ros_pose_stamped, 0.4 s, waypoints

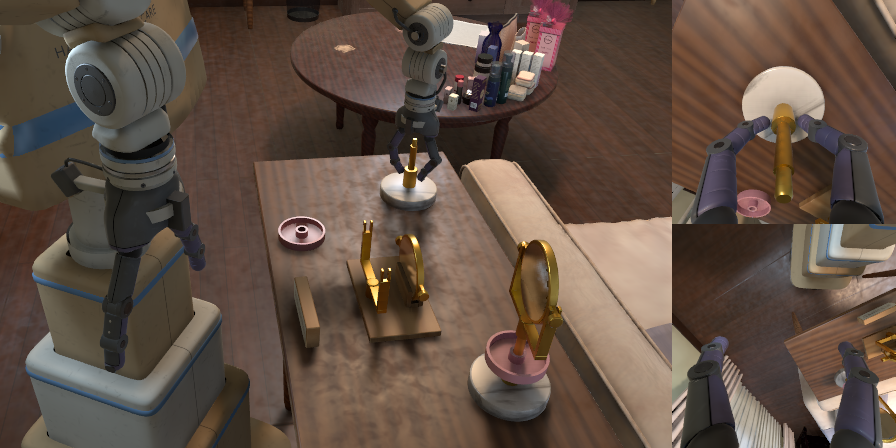R 305 -298 337, 0 0 -100, 0 100 0, 126, tips 0 -74 146, 0 74 147. L 382 493 60, 0 0 -100, 96 -26 0, 32, tips 0 24 145, 0 -24 146. Base. Camera 610 -703 791, -25 77 -59, 94 34 5
right_pose: {position: {x: 0.3052, y: -0.2978, z: 0.3370}, orientation: {x: 0.000, y: -1.000, z: 0.001, w: 0.001}}
right_gripper: {position: 0.1261}
right_thumb: {thumb_x: 0.0000, thumb_y: -0.0744, thumb_z: 0.1461}
right_index: {index_x: 0.0000, index_y: 0.0737, index_z: 0.1467}
left_pose: {position: {x: 0.3818, y: 0.4926, z: 0.0597}, orientation: {x: 0.795, y: 0.607, z: 0.001, w: 0.002}}
left_gripper: {position: 0.0318}
left_thumb: {thumb_x: 0.0000, thumb_y: 0.0244, thumb_z: 0.1453}
left_index: {index_x: 0.0000, index_y: -0.0240, index_z: 0.1460}
base: {forward: 0.0000, left: 0.0000, turn_left: 0.000}

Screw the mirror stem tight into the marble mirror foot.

right_pose: {position: {x: 0.3052, y: -0.2977, z: 0.3369}, orientation: {x: 0.000, y: -1.000, z: 0.001, w: 0.001}}
right_index: {index_x: 0.0000, index_y: 0.0736, index_z: 0.1468}
left_pose: {position: {x: 0.3815, y: 0.4931, z: 0.0600}, orientation: {x: 0.412, y: 0.911, z: 0.001, w: 0.001}}
left_gripper: {position: 0.0355}
left_thumb: {thumb_x: 0.0000, thumb_y: 0.0259, thumb_z: 0.1461}
left_index: {index_x: 0.0000, index_y: -0.0259, index_z: 0.1469}
base: {forward: 0.0001, left: 0.0000, turn_left: 0.000}
